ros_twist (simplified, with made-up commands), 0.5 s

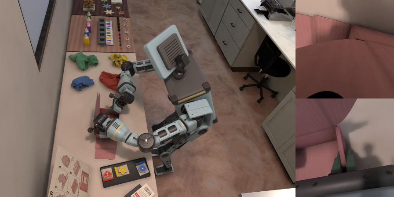R 546 -60 37, 60 -12 -79, -21 -98 -1, 9. L 578 146 16, -18 4 -98, -20 -98 0, 3. Base. Camera 673 953 1382, -25 -61 -75, -97 22 13

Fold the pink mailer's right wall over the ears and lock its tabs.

right_twist: {linear: {x: 0.001, y: 0.000, z: -0.036}, angular: {x: -0.08, y: 0.01, z: 0.01}}
right_gripper: {position: 0.021}
left_twist: {linear: {x: 0.000, y: 0.000, z: 0.000}, angular: {x: 0.00, y: 0.00, z: 0.00}}
left_gripper: {position: 0.000}
cmd_vel: {linear: {x: 0.000, y: 0.000}, angular: {z: 0.000}}
